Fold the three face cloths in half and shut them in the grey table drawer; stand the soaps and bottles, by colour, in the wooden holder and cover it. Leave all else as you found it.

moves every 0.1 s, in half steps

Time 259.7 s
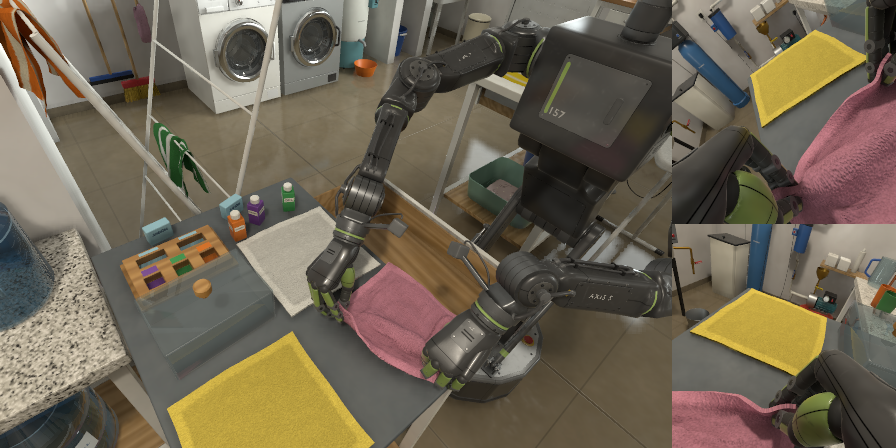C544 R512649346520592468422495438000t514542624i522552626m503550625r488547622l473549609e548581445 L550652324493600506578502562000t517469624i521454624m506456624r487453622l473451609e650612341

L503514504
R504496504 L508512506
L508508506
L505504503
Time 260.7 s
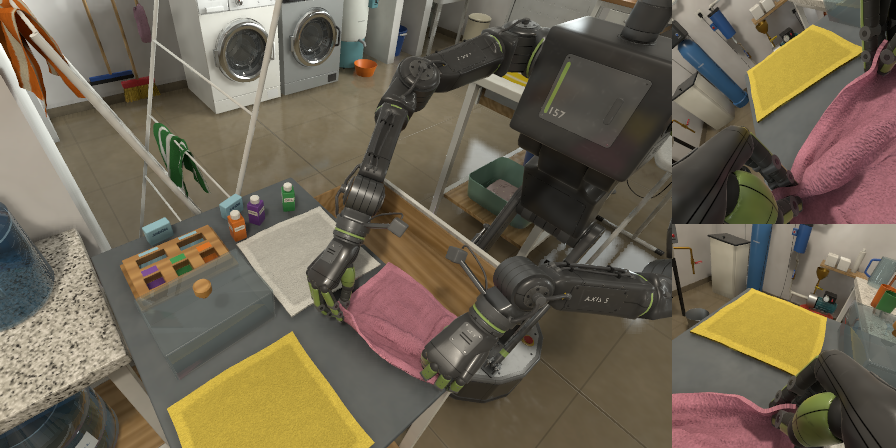C544 R512649346520592468422495438000t514542624i522552626m503550625r488547622l473549609e548581445 L551655325493600506578502562000t517469624i521454624m506456624r487453622l473451609e651614342

L501502503
L501502503
L501504503
hold
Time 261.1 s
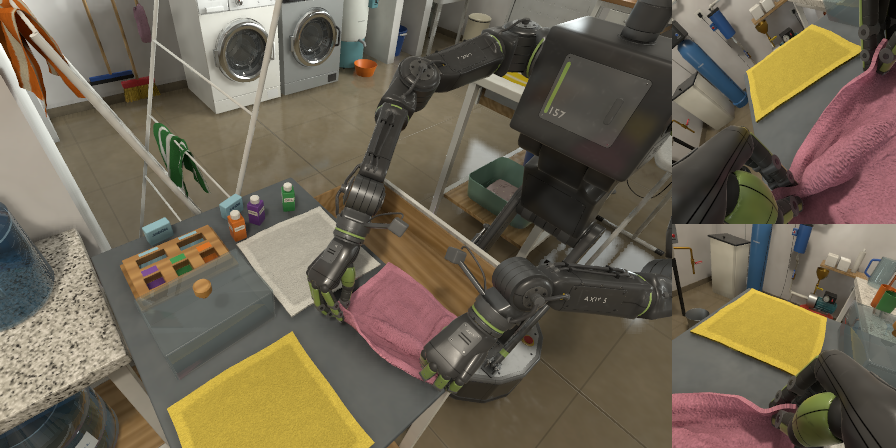C544 R512649346520592468422495438000t514542624i522552626m503550625r488547622l473549609e548581445 L551656325493600506578502562000t517469624i521454624m506456624r487453622l473451609e651614342

hold
hold
L502504501
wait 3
Lt502469487i498513493m499504497r499495501l498497501
L501502498t499493499i500488503m498485503r498480503l495480503
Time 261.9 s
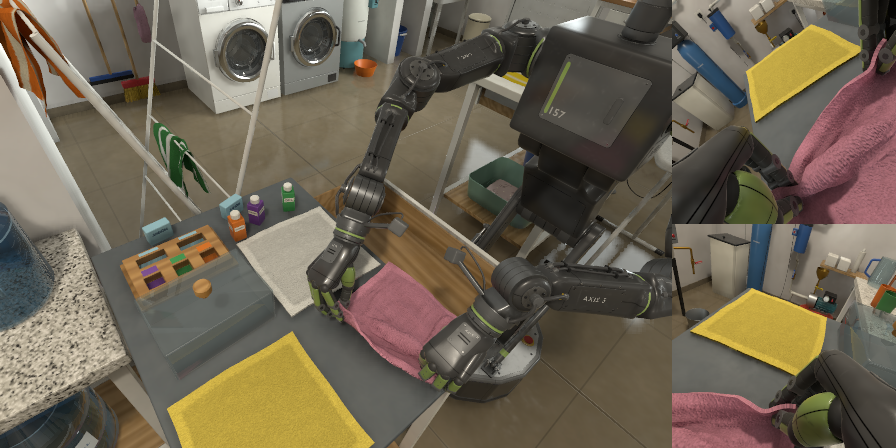C544 R512649346520592468422495438000t514542624i522552626m503550625r488547622l473549609e548581445 L550656325493600506578502562000t517469624i521454624m506455624r487451622l472449610e650614342

L497502496t498523502i501465504m499458504r497463502l496465501
L497502496t499531501i500456502m499456502r500461500l500460497
L497500496t499538500i499461498m499463499r501469497l502474495
L496500496t500530496i498467494m499474497r503484497l502486496
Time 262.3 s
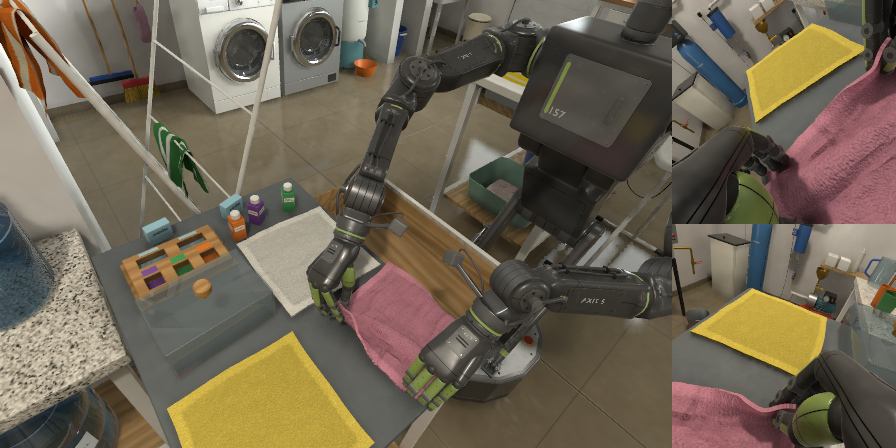C544 R512649346520592468422495438000t514542624i522552626m503550625r488547622l473549609e548581445 L550656324493600506578502562064t516493625i521414627m505414626r486411624l470410609e649614343

L496500496t499522495i499477493m499478495r502492498l503493497
L496498498t499515495i500494498m499483495
L496498498t499507498i501505502
L496498498t500496501i501509503m500504501
